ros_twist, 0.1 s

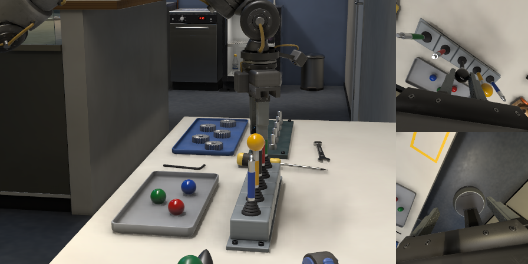R 457 19 272, 0 0 -100, 0 -100 0, 110. L 533 590 159, 0 0 -100, 92 -40 0, 31. Camera 1467 -194 456, -80 55 -24, 57 82 -1

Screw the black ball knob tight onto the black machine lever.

right_twist: {linear: {x: 0.000, y: 0.000, z: 0.000}, angular: {x: 0.00, y: 0.00, z: 0.00}}
right_gripper: {position: 0.110}
left_twist: {linear: {x: 0.000, y: 0.000, z: 0.000}, angular: {x: 0.00, y: 0.00, z: 0.00}}
left_gripper: {position: 0.052}
